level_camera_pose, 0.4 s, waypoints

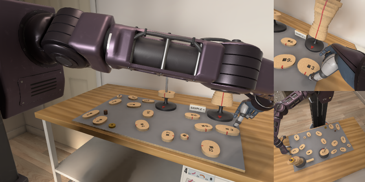R 367 298 562, -33 93 18, 47 0 88, 45, tips 13 0 105, 13 78 105, 5 37 62, -8 34 56, -18 33 50. Base. Camera 360, 0 31 95, 100 1 0
R592575390467593518547500588045t500500500i500500500m500500500r500500500l500500500 B500500500

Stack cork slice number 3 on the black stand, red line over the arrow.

R589579392467593518547500588044r500500501
